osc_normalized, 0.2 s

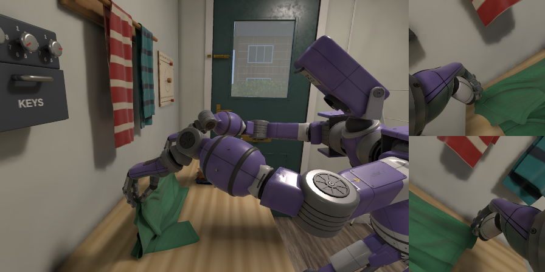R 750 -178 156, 25 0 -97, 97 1 25, 0, tips 15 44 122, 24 54 125, 4 55 124, -12 50 122. L 758 190 155, 25 0 -97, -97 0 -25, 0, tips 16 -43 123, 24 -55 125, 4 -54 125, -13 -50 122. Base. Camera 549 709 449, 7 -97 -21, -100 -7 2

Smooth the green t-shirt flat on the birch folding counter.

[-0.035, 0.001, -0.032, 0.001, -0.008, 0.000, 1.00, 0.000, 0.000, 0.000, 0.000, 0.000, 0.000, 0.000, 0.000, 0.000, 0.000, 0.000, 0.000, -0.038, -0.002, -0.038, 0.000, 0.000, 0.000, 1.00, 0.000, 0.000, 0.000, 0.000, 0.000, 0.000, 0.000, 0.000, 0.000, 0.000, 0.000, 0.000, 0.000, 0.000, 0.000]
